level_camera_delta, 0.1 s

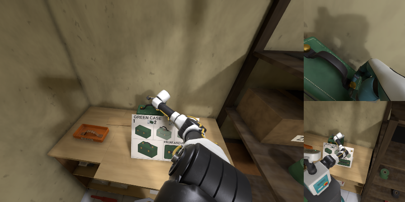R 64 626 729, 0 100 1, 2 -1 100, 5, tips 12 33 123, 17 60 125, 6 45 63, -10 42 56, -22 42 51. Base. Head -54 37. Camera 1568, 0 60 80, 100 0 0

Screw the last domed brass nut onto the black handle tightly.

R500500500500500500502t500497500i500503500m500500500r500500500l501499500 B500500500
